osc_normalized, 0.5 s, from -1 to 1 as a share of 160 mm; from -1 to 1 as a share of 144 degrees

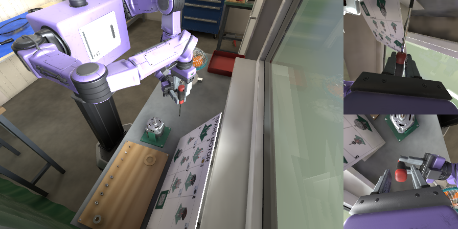R 493 32 240, 0 0 -100, -96 29 0, 54. L 488 35 170, 80 -60 -6, 60 80 0, 27. Base. Camera 721 -513 755, -29 58 -76, 89 46 1

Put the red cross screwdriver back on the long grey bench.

[-0.190, -0.420, 0.261, 0.000, 0.000, 0.000, -0.15, 0.000, 0.000, 0.000, 0.000, 0.000, 0.000, 0.99, 0.000, 0.000, 0.000]
